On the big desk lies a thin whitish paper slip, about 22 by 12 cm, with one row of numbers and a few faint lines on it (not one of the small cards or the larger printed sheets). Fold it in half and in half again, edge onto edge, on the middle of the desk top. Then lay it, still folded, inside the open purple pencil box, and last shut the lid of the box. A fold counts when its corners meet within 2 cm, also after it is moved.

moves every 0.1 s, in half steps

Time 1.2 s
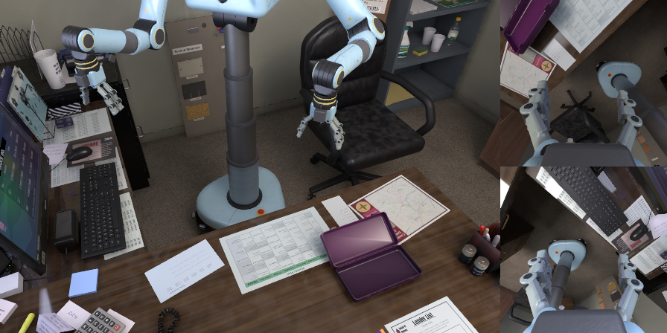C543 R377669500500600501408500540104e406638568 L549685472499600500409499541104e591629540

L500500500500500500494
R499480496490500504500 L470498481498492504500
R496448490478500509500 L424494453494478511490
R495420488469500514500 L385492431489468515500
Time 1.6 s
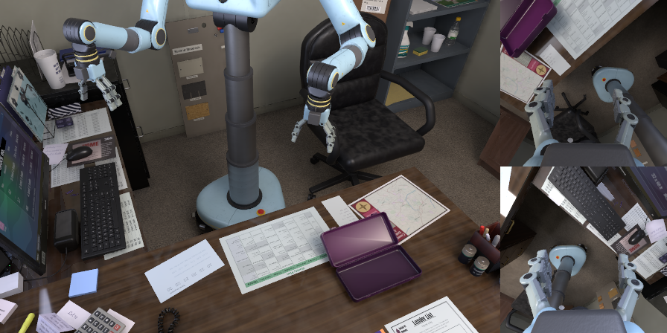C543 R377663498496600491408500540104e407639569 L540684466495600497405496532093e584634538

R492414488467500514500 L373492426489464515495
R492414485465500515500 L372492424490464516500
R492414485465500515500 L373490423489464518494
R495412486465500515500 L374490424488464516500
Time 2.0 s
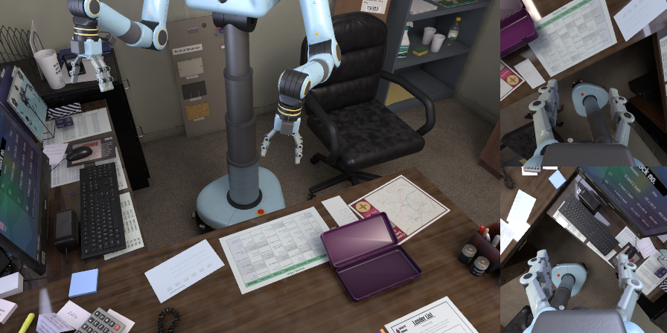C543 R375645496486594468408500540104e408640571 L514683451485598489401486508082e557643530

R495412486465500515500 L374492424488462516494
R495412486465500515500 L374492424488462516500
R492412485465500515500 L374492424488464516495
R494410487465500515500 L374492424486464518500
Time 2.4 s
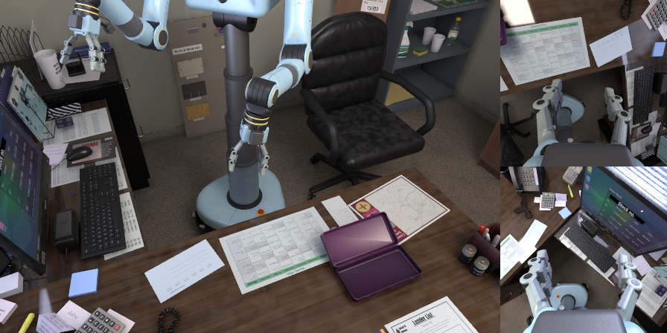C543 R374628493477582447409500540104e408640571 L489681436479595478404476485071e534642523

R494410487464500516500 L374492424486464518494
R495410486464500516500 L374492424488462516500
R495410486465500515500 L377490424488462516494
R494408487465500515500 L377490424486464518500
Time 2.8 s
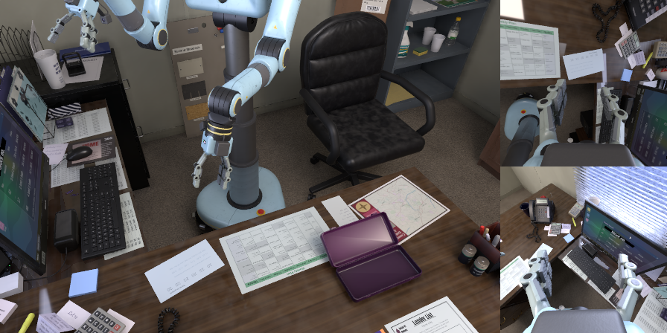C543 R373610490469564430409500540104e408640570 L464680421476591465414463464059e514634515

R494410487465498515500 L377492424486464518500
R498432491474498513500 L404492443491472514500
R499466496485500508500 L449494473
L489498494497496503500
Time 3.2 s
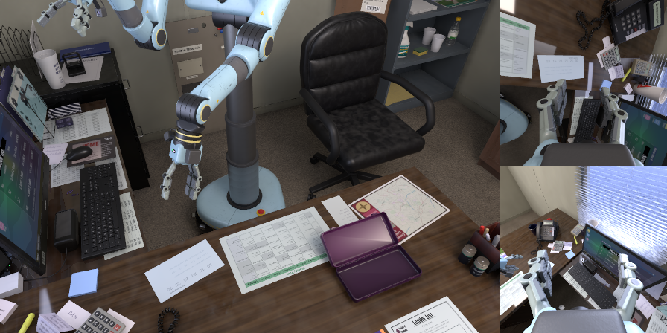C543 R372599488466551421408500540104e408639569 L448679412476587458423456454059e501619506

L506500500
hold
R499500501
hold
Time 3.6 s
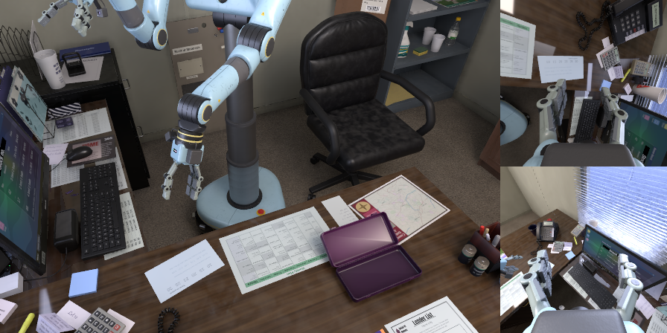C543 R372599488465550421408500540104e408639570 L448679412475587457423455454059e501620506

R500504500
R501508501e497508500 L501498501e501512501
R501512501e496514498 Le500520503
R500514503e496518498 Le500524503
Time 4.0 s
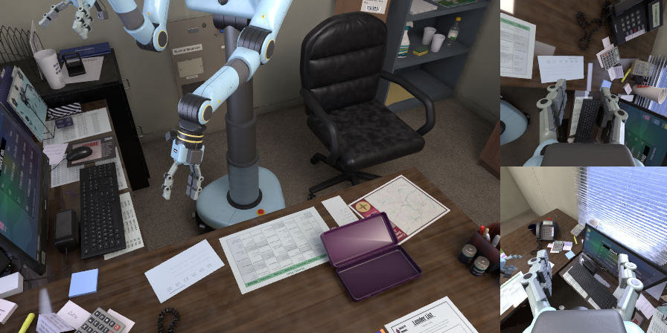C543 R372601488465550421408500540104e408641570 L449679412475587457423455454059e501622507

R500516500e499518499 Le500520503
R500522500e500522500 Le499524501
R501526501e500526500 Le499528501
R501528501e500528500 L500498500e499530501
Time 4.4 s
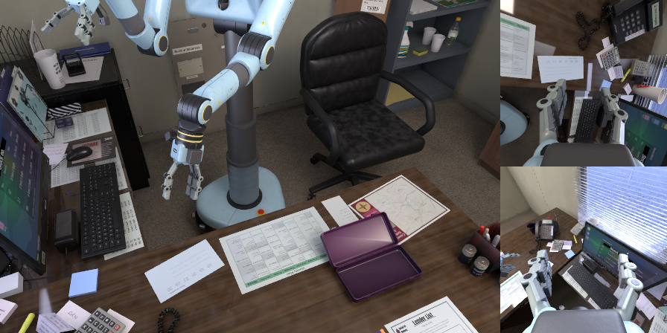C543 R372605488465550421408500540104e408645570 L449679412475587457423455454059e501627507

R501530501e499530499 Le499532501
R500532500e499534499 Le499534499
R500536500e499536499 Le499536499
R501538501e499538499 Le499536499
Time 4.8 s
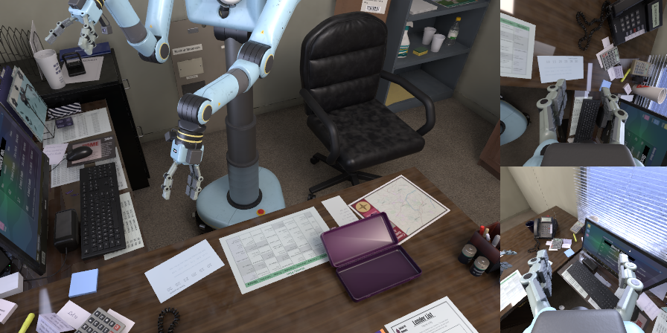C543 R372613488465550421408500540104e408652569 L449679412475587457423455454059e501633507

R501540501e500540500 Le497538497
R501542501e499542499 L500496500e497538497
R500544500e497544500 Le496538496
R500546500e499546501 Le496538496
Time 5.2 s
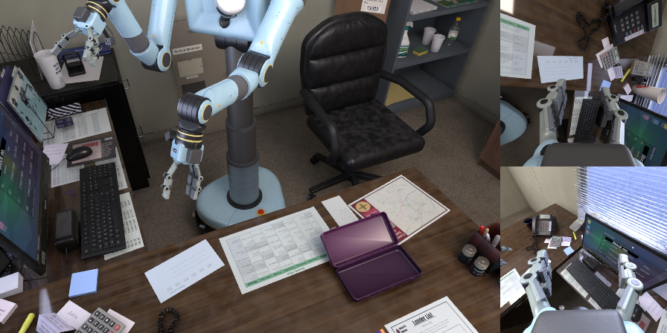C543 R372621488465550421408500540104e408661570 L449679412475587457423455454059e500641506

R501546501e499546501 Le495536494
R501548501e500546503 Le495536494
R501548501e500548503 Le496534493
R500550500e500548503 Le495534491
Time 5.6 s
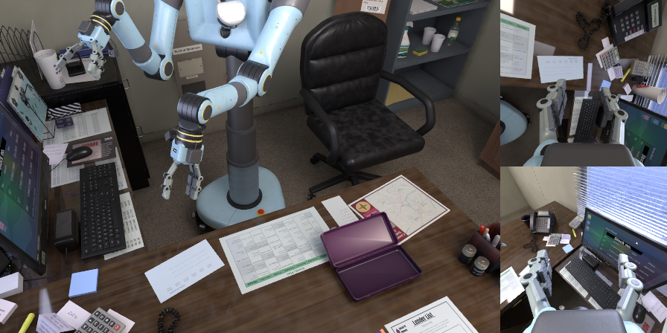C543 R372632488465550421408500540104e408670570 L449679412475587457423455454059e499649505

R501550501e500548503 Le495534491
R501550501e500548503 Le495534491
R501548501e499548501 Le495532491
R500546500e497546500 Le494532490
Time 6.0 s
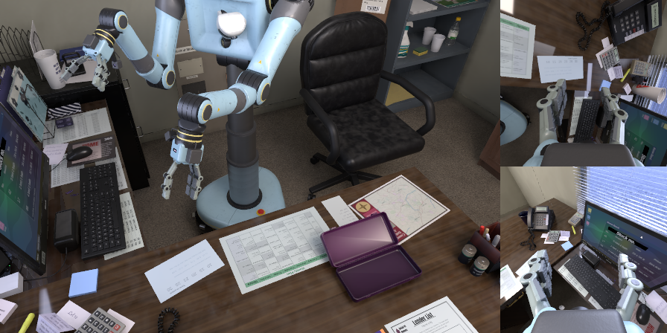C543 R372642488465550421408500540104e409680570 L449679412475587457423455454059e498655504

R500544500e497546497 Le494530490
R500544500e497546497 Le494530490
R501544501e499546499 Le494530487
R501544501e499546499 L500500500e495528488
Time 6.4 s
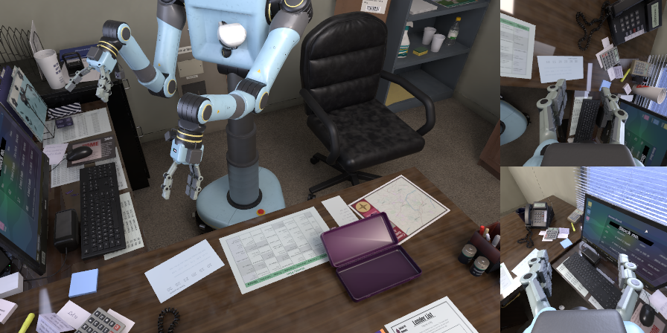C543 R372650488465550421408500540104e408690570 L449679412475587457423455454059e497662501

R501544501e497544497 Le494528487
R500542500e496544496 Le494528487
R500540500e495544494 Le494528487
R500536500e495542491 Le494526487
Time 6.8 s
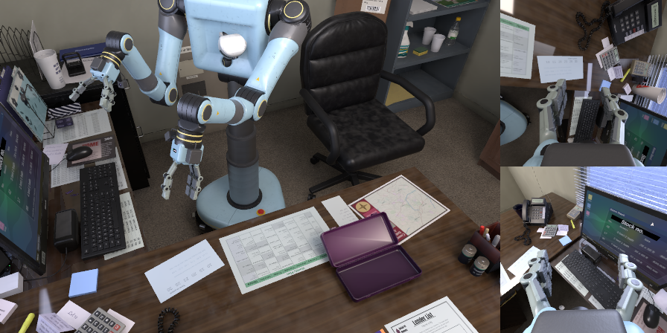C543 R372660488465550421408500540104e408699569 L449679412475587457423455454059e496667499

R501532501e495540491 L500500500e494524487
R501530501e496534493 Le495520488
R501528501e497530497 Le495516491
R501526501e497526500 Le496514493
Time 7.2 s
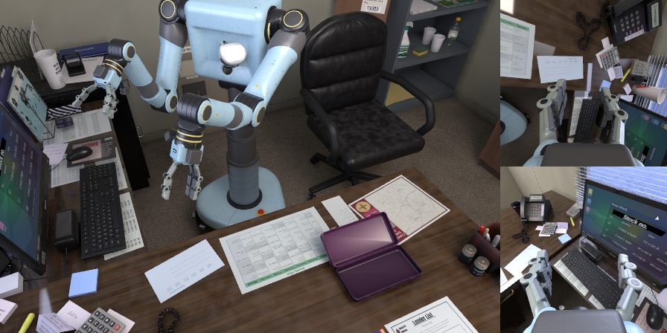C543 R372666488465550421408500540104e407706568 L449679412475587457423455454059e495672497

R501522501e497522500 Le498512494
R500520500e497520500 Le498512494
R500516500e497516500 L499502501
R500512500e499514501
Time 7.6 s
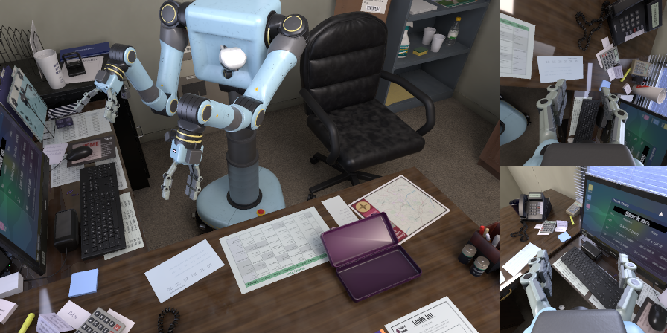C543 R372669488465550421408500540104e407710568 L448679412475587457423455454059e494674495

R501508501e500508500
hold
R501502501
hold
hold
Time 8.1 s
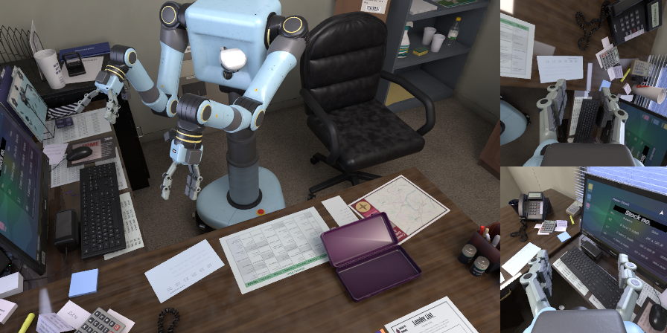C543 R372670488465550421408500540104e408711568 L448679412475587457423455454059e494674495

R500502500 L501502501
R500510500e496510501 L503510500e501512499
R500522500e497522500 L501522499e500524497
R499536501e496536498 L500536500e500540497
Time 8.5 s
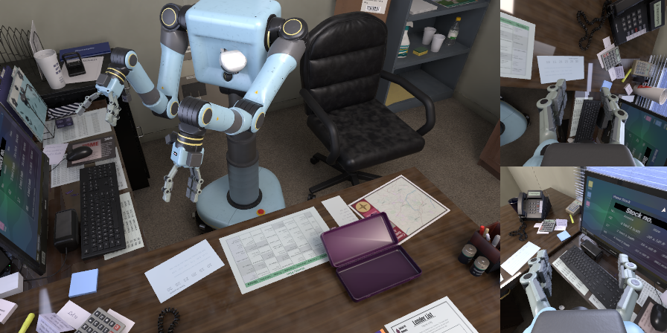C543 R372673488465550421408500540104e407713568 L449682412475587457423455454059e494676495

R500546500e499546499 L499546501e499548499
R501556501e501552504 L499556501e499558499
R501558501e502554506 L500558500e500558500
R500552500500500500500e499550501 L500552500e499554499
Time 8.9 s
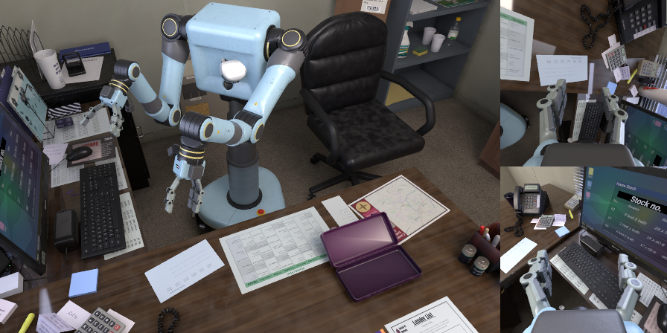C543 R372684488465550421408500540104e408724569 L448693412475587457423455454059e494687495

R500546500e497546497 L501546501e497552497
R500544500e498546494 L501546501e499550496
R501546501e499548496 L500546500e499550496
R501546501e498548494 L500546500e498550494
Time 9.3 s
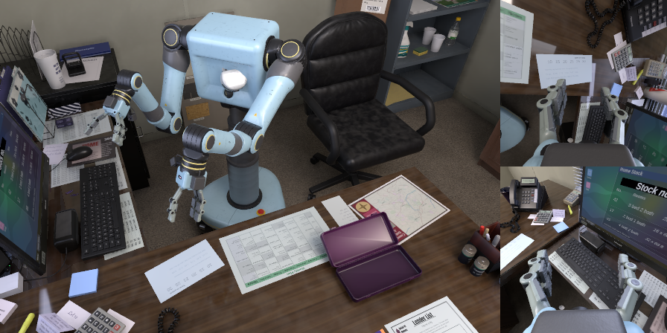C543 R372694488465550421408500540104e407733568 L448703412475587457423455454059e493698494

R500544500e496548493 L500544500e498550494
R500544500e496546493 L501544501e498550494
R500542500500500500500e496546493 L500542500e498548494
R501542501e498546494 L500542500e496550496
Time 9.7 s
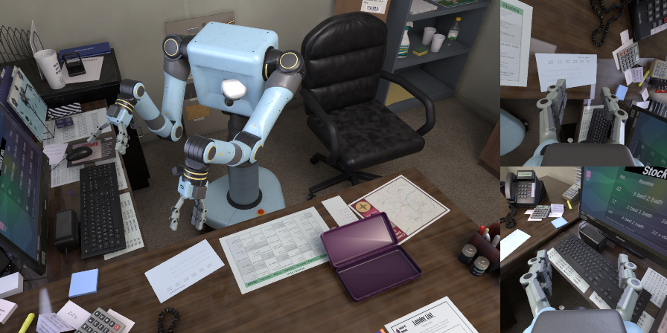C543 R372703488465550421408500540104e407743567 L449712412475587457423455454059e492708494

R501542501e496546493 L500542500e496548493
R501544501e496548493 L500542503e496552496
R500540500e496546490 L500540503e495552494
R500532500e494542484 L500534503e495546491
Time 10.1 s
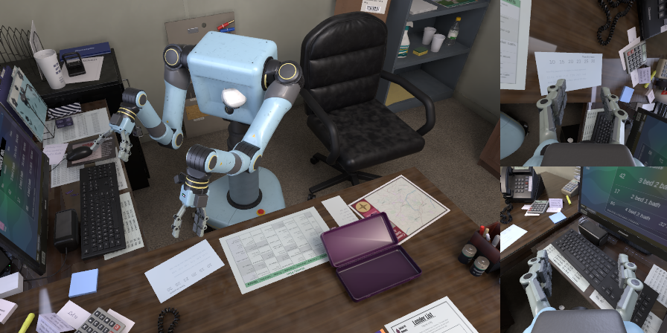C543 R372711488465550421408500540104e406752566 L449720412475587457423455454059e491719493

R501520501e493532483 L500520500e495534491
Re495518488 L500506500
hold
hold
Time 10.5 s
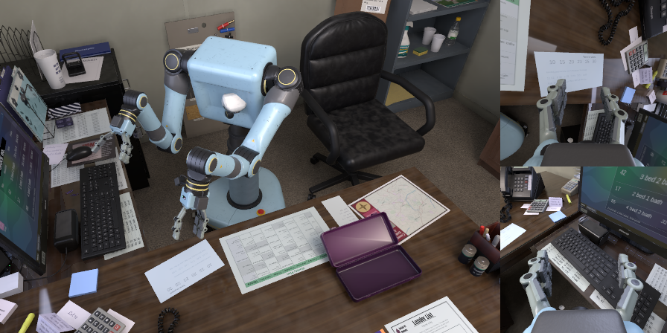C543 R372713488465550421408500540104e405756563 L449721412475587456423455454059e491723491

hold
hold
hold
L491528481517500498500
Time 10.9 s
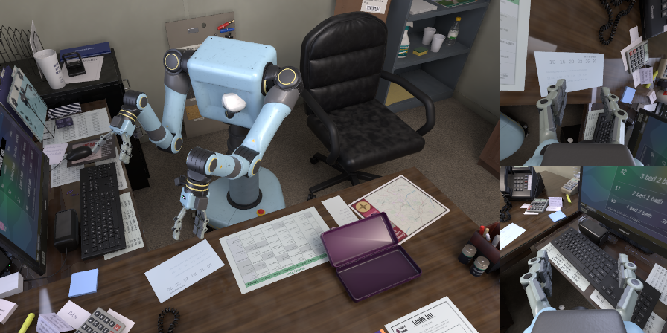C543 R372713488465550421408500540104e405756563 L448722412475587457423455454059e491723491

L481554463533502495500
L481560458536502495500
L486546469529502496500
L489536475523502499500
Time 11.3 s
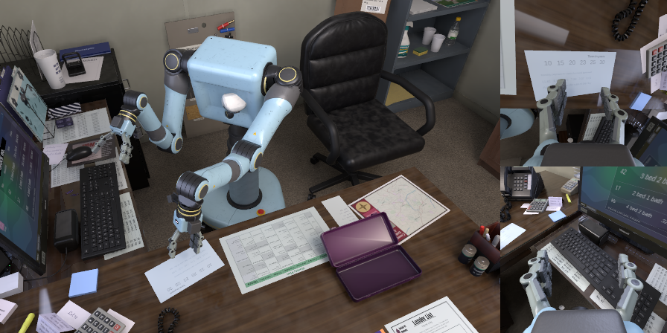C543 R372713488465550421408500540104e406756563 L445733405479595478421470446059e492709483

L489530478520502498500
L494520487513500499500
hold
hold
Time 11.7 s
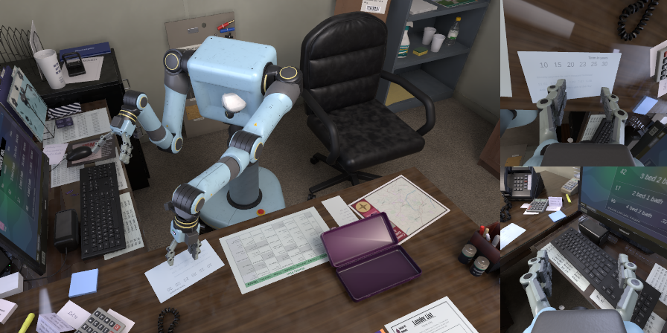C543 R372713488465550421408500540104e406756563 L443736402479597486421475445059e492696479

hold
L500504500
L501528501
L504554504501500499500
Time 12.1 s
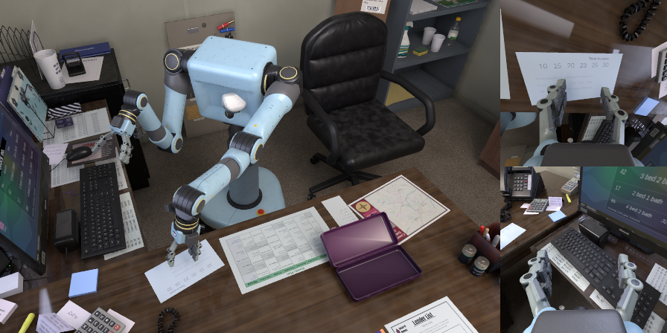C543 R372713488465550421408500540104e406756563 L443740403479597486421475445059e492697480

L504564504503500497500
L503552503
L501536501
L501526501499500499500
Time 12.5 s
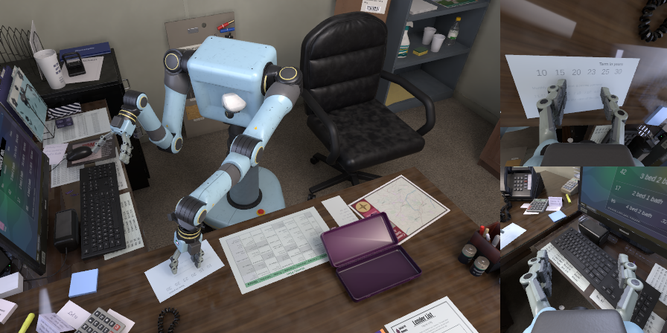C543 R372713488465550421408500540104e406756563 L444749403480597487420476444059e493701480

L501518501
hold
hold
hold
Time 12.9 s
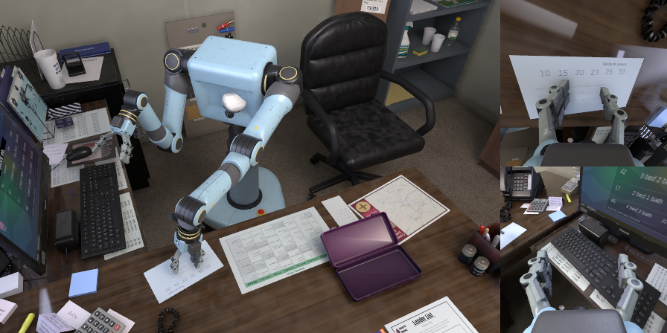C543 R372713488465550421408500540104e406756563 L444749403481597487420477444057e493700480

hold
L502512511503506497500
L506512522508514491500
L508512530509518486500
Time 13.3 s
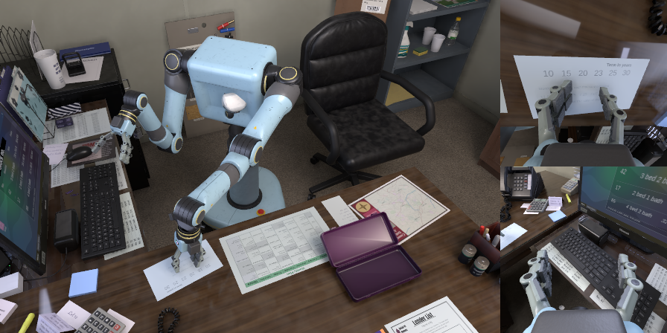C543 R372713488465550421408500540104e406756563 L445750406485598491416482448055e492700480

L509510532509518486500
L511510533509516486500
L511510533508516485500
L511512533508518485500
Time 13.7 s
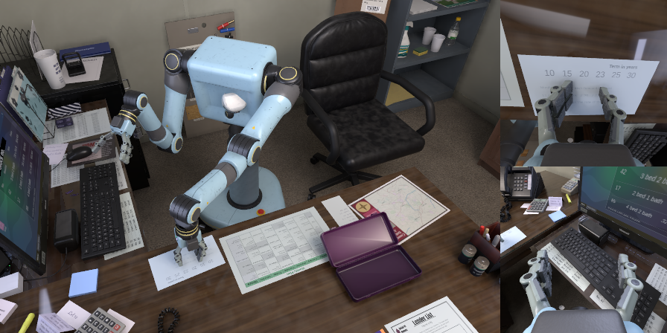C543 R372713488465550421408500540104e406756563 L447751412494600497410493458055e490701482

L509512532508516485500
L509512522506510489500
hold
hold
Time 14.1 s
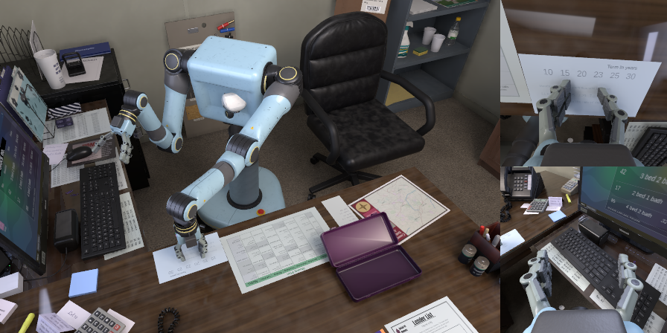C543 R372713488465550421408500540104e406756563 L448751414499600499407499463055e489702483

hold
L501496504
L501480504501502499500
L496466501500504500500
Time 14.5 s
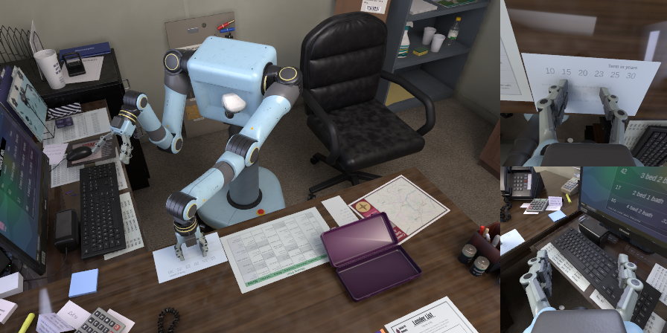C543 R372713488465550421408500540104e406756563 L448749415500600500407500464058e489702483

L490462501500506500500
L490474501500506500500
hold
hold
hold
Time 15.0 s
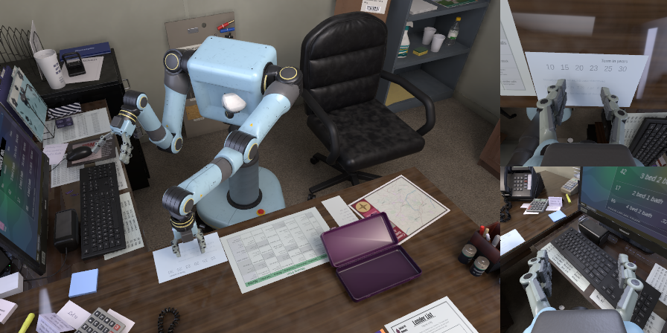C543 R372713488465550421408500540104e405756563 L447745415500600500406500467059e488698482

L491520505
L484538509
L487542509
L494528502
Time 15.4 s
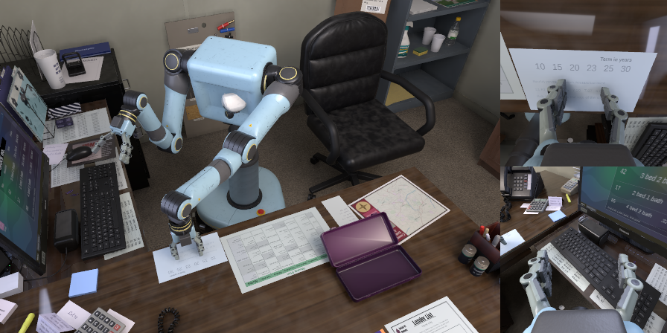C543 R372713488465550421408500540104e406756563 L444751416500600500406500467059e487699483

L499514501
L499516501500500500492
L499514501
hold
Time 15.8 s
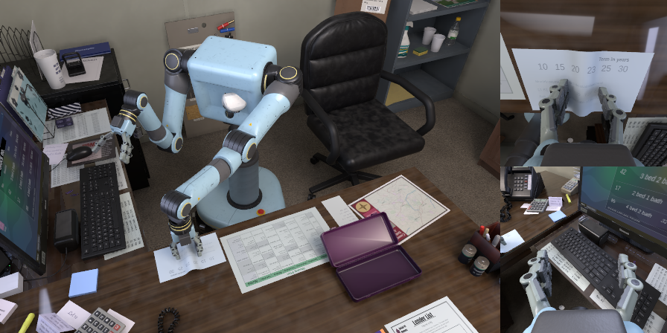C543 R372713488465550421408500540104e406756563 L444751416500600499406500467052e487698483

L501514501
L501514501503500500492
hold
hold
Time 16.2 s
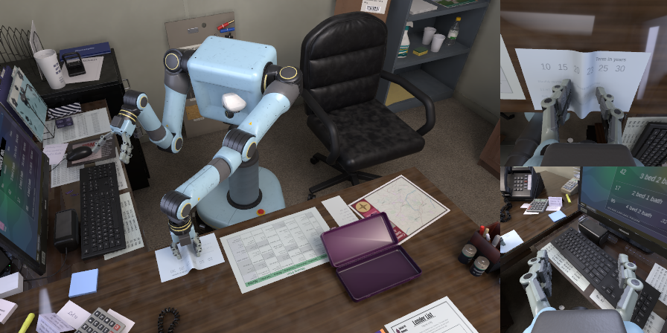C543 R372713488465550421408500540104e406756563 L444751416500600500406500467045e487697483

L501514501500500500497
hold
hold
L501514501501500499495
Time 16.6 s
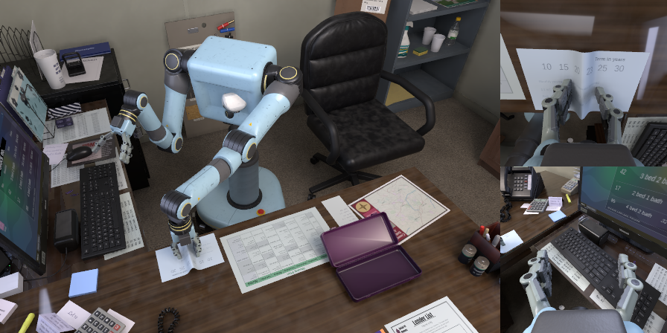C543 R372713488465550421408500540104e406756563 L444751416500600499406500467040e487698483

hold
L501514501501500501497
hold
hold
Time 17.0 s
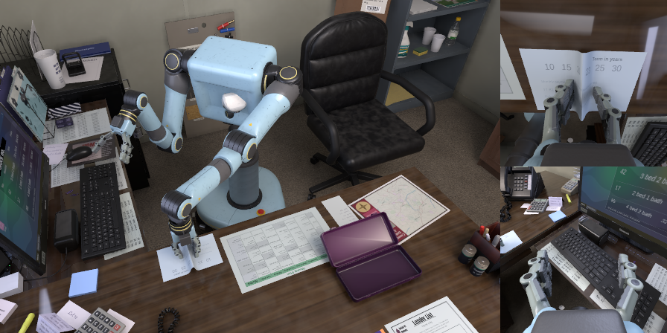C543 R372713488465550421408500540104e406756563 L444750416499600500406499467035e487698483

hold
L501502501501500499496
L501488501501500499490
L500470500500500500500
